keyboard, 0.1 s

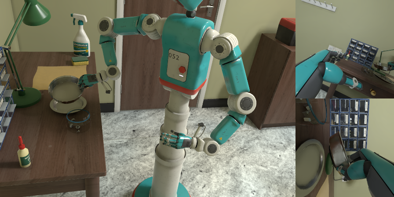R -249 613 1046, -65 71 26, -67 -38 -63, 0, tips 10 23 81, 14 30 82, 2 31 80, -8 31 81, -17 33 72. L 128 626 781, -81 4 58, 56 34 76, 63, tips 10 8 81, 14 -69 82, 3 -70 83, -8 -70 80, -19 -69 68. Camera 724, 4 52 85, 100 -8 0

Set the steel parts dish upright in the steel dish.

R> f5 w2 k4 e2
